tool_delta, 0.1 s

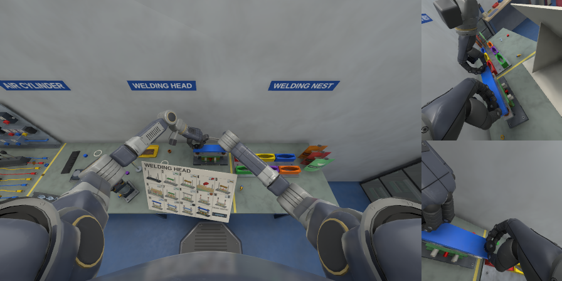R 78 654 426, -1 100 -1, 20 1 98, 15, tips 7 33 122, 25 63 124, 6 63 123, -10 40 62, -21 39 56. L -79 653 426, -1 100 0, -100 -1 -4, 16, tips 23 -32 123, 22 -63 125, 5 -63 124, -10 -40 62, -21 -39 57. Base. Head 0 54. Camera 821, 0 81 58, 100 0 0

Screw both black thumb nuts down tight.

R501501499499500542485t516543475i495476491m498478490r500500497l500500498 L498499499501501542484t493472488i499517494m501514494r500500497l500500498 B500500500
